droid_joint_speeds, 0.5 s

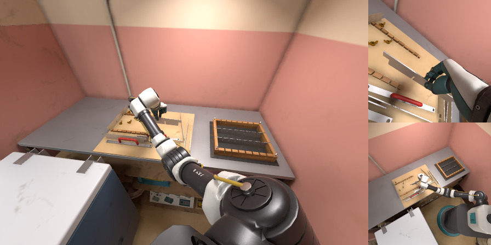R joints 48 12 70 -17 -90 42, 614 -410 144, 0 0 -100, 60 -80 0, 0, tips 15 40 125, 24 54 126, 6 54 126, -10 42 57, -22 41 52. Torso joints 358. Base. Head -45 38. Camera 68 -66 630, 53 -56 -64, -71 -70 2

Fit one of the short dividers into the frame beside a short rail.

[-0.01, 0.01, 0.03, 0.01, -0.01, 0.00, 1.00, 0.000, 0.000, 0.000, -0.001, -0.004, -0.002, 0.000, 0.000, 0.000, -0.002, 0.002, 0.001, 0.000, 0.000, 0.000, 0.000, -0.058, -0.039, -0.218, 0.00, 0.00]
